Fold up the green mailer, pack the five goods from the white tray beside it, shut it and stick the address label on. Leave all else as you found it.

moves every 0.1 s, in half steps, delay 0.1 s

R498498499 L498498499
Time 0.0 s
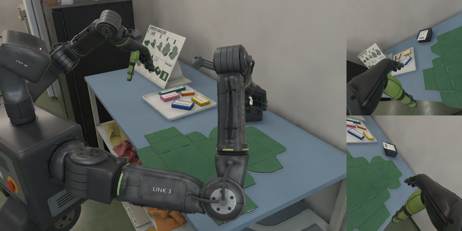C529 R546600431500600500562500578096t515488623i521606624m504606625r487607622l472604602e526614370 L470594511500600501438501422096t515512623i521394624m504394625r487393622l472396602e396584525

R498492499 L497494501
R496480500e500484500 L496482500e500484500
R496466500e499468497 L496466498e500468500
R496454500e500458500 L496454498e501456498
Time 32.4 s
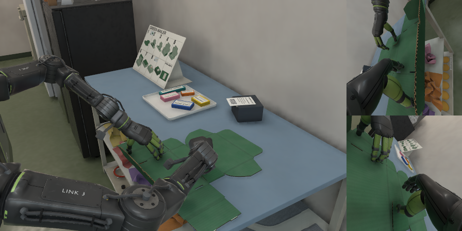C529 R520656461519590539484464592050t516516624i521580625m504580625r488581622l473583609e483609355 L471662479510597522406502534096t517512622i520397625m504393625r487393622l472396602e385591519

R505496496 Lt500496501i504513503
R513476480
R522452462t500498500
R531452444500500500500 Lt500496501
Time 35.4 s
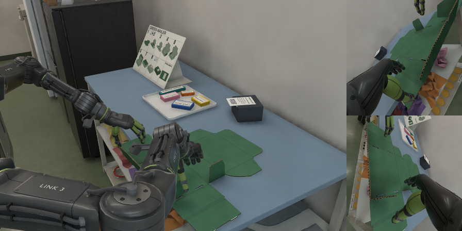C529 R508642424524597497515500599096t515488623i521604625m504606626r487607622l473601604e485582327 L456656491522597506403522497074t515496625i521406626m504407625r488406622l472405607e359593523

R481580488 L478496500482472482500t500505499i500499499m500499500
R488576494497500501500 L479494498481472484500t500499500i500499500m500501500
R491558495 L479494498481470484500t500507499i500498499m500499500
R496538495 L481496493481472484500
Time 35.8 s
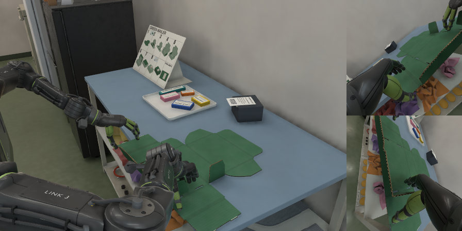C529 R504659421523597493517503598096t515488623i521604625m504606626r487607622l473601604e485589327 L452654491534594499410532472073t515495625i521407626m504407625r488406622l472405607e351597522

R497526496 L494500472483474485500
R499526497 L510504451487480486500
R500530496 L522506444493488492500
R500532496 L527508453498496499500e553530494
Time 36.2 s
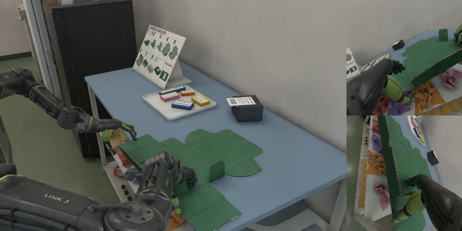C529 R504662422524597496517500599096t515488623i520604625m503605625r487607622l473601604e484593327 L452654483545589496420538454077t515499624i521407625m504407625r488406622l472405607e351603521

R500532496i501502499 L518506473
Ri502503499
Rm502502500
hold
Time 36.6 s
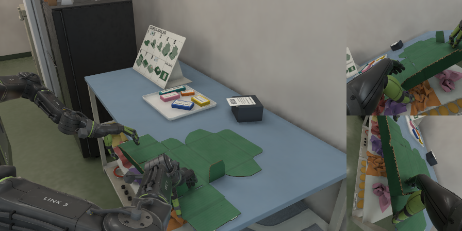C529 R504662422525597498517498599096t514487623i520604625m503605625r487607622l473601604e484594326 L455655479545589496420538453077t515499624i521407625m504407625r488406622l472405607e358607520

Rt501502501i503504499
Rm503502501
L505502503
Rm503502501 L507504504
Rt501502501 L507504504
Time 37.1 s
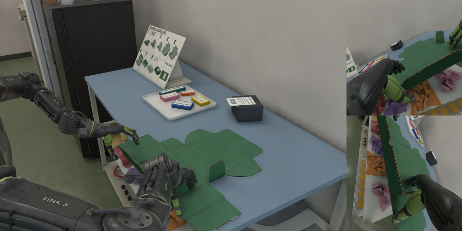C529 R504662421525597498517498599096t515487623i521607624m504606625r487607622l473601604e484594326 L455655479545589496420538453077t515499624i521407625m504407625r488406622l472405607e358607520

Ri502501500m503503501 L505504503
Rt501503501
Ri502500500m503504501
L504500502
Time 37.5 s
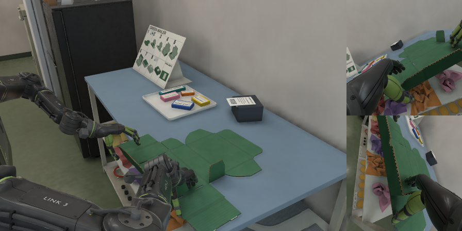C529 R504662422526597498517498599096t515487623i522607624m504605625r487607622l473601604e484594326 L455656479545589496420538453077t515499624i521407625m504407625r488406622l472405607e358607520

Rt500504501i501500500 L518498505503494499500
Ri501500500 L536494509509484496500
Rm502505501 L551486515514488494500
L558478519518500491500t500502500i500498500m500498500r500499500l500499500
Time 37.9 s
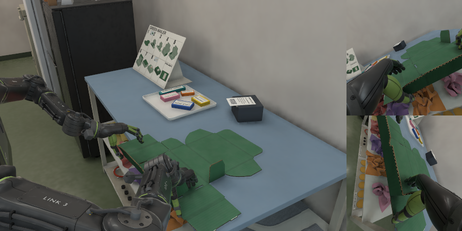C529 R504662422526597498517498599096t515487622i522607624m504605625r487607622l473601604e484594326 L460655480547588503424541450077t515499624i521407625m504407625r488406622l472405607e362610519

L563478512515510492500
Rt500505502 L567484501510516498500m500498500r500498500
Ri500499501m502505501 L569490488504516509500t501503500i500496500m500496500r500495500l500496498e559482495
Rm503506501 L567498479501514521500t501501501i500498500m500498500r500498500l500497499
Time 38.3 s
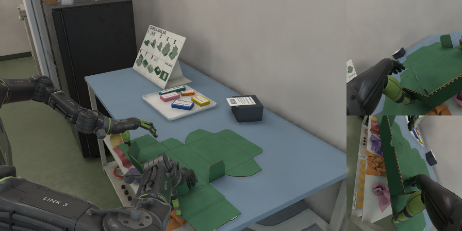C529 R504662422526597498517498599096t515487623i522607624m504605625r487607622l473602604e484594326 L475650481548588507420546461085t514504624i521404625m504404625r488404622l472405607e374609517

L562504471499510529500t501507500i500492500m500492500r500492500l500493496
Rt501505501 L555510468498506530500t502506499l500494497
L544514467499502533500
Ri500498501m503507500 L535516466500496534500t502502499
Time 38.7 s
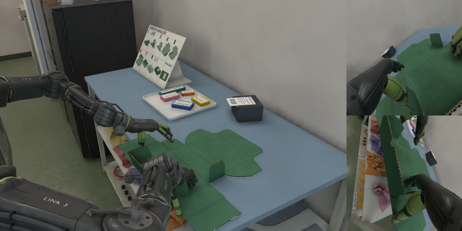C529 R504662421526597498517498599096t515487623i521607624m504605626r487607622l473602604e484594326 L485652476531595504411530465096t514511623i521396625m504397625r487396622l472398604e387605514

L524518463498488530500t503503498i500498499m500497500r500497500l500498499e575486460
R499530497t500506502i500497501 L513522462497482528500
L503520468495482522500t503502499i500497499
Ri500497501 L497516476494484515500t504499501
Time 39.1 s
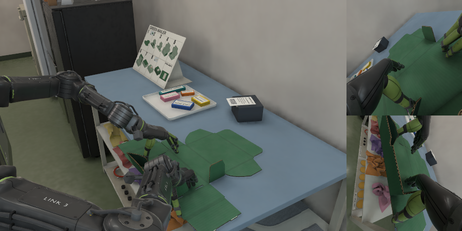C529 R504662421526597498517497599096t515487623i521607624m504606625r487607622l473602604e484594326 L488657467507600503411507455096t516514621i521398625m504394625r487393622l472396602e405603505

Rt500507501i500497501 L498502495498498504500t503497502
Rm502507500 L504484518502518496500t504495502
Rt500506501 L507476531502532492500t500495501
Rt500504501i500496501m502507500 L503478533503536490500t499497500
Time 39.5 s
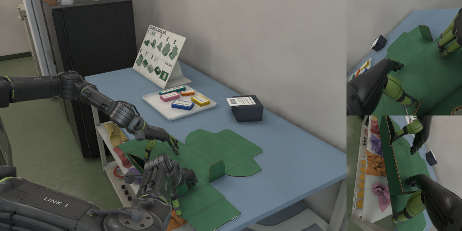C529 R504662421526597498517498599096t515489623i521607624m504606625r487607622l473602604e484594326 L488655467506600503408507461096t519510623i521394624m504394625r487393622l472396602e404603505

Rt500503500 L498484530502536492500t497500499
L492490528500536496500t497503500
L487496525499536497500t498505500
Rt500503501i500496501 L480500521499534497500t499499501i500502501m500502500r500502500l500502501e459480526
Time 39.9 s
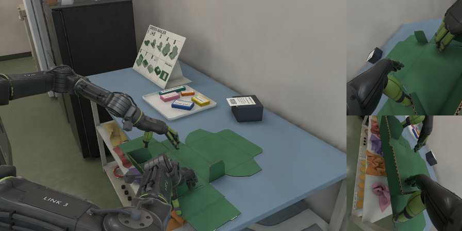C529 R504662421526597498517498599096t515490623i521606624m504606625r487607622l473602603e484594326 L486652473512599502402512487096t516510623i521394624m504394625r487393622l472396602e395599512

Rt501503501i500495501 L478504520500534500500t499484501i500512501m500512500r500512500l500509505
Ri500494501m502508499 L480506521500536500500t500487501l500508504
Ri500491503 L491508534502536501500t500489500i500512500m500511500r500511500l500507503
Ri500488504m503509499l499502499 L506510550504536502500t500496500i500504500r500504500l501507503
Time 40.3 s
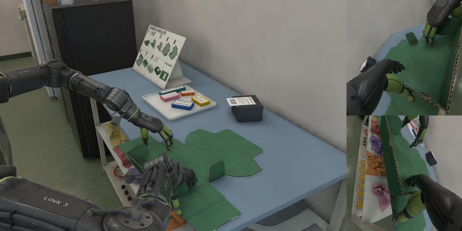C529 R504662422526597498517498599096t514490623i521606623m504605625r487607622l473602603e484594326 L482653477512599499402512514079t515500624i521406625m504405625r487404622l472404606e388595517

Ri501486504 L515512562505534503500i500505500m500505500r500505500
Rt503504501i502488503m499496500 L520512566508534502500t500499498m500504500r500504500
Rm498493501 L518510557506530501500t500499500i500506500m500504500r500504500
Rt503503501i503488503m498494501 L513508540504524500500t500501500i500501500m500501500r500501500
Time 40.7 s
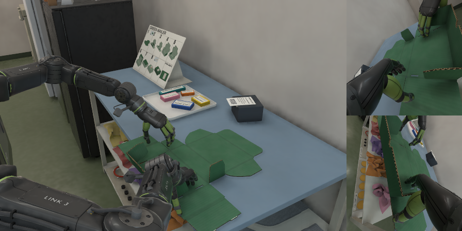C529 R504662422525597499516497599096t514490623i519603625m505610625r487607622l472604602e484594326 L485655491510599501409509540068t515495624i521412625m504411625r488410622l473410609e387592517

Rt503503501 L509504522503514499500t500499500r500501500
Rm499499500 L504502509i500498500
Rt504503501i504489503
hold
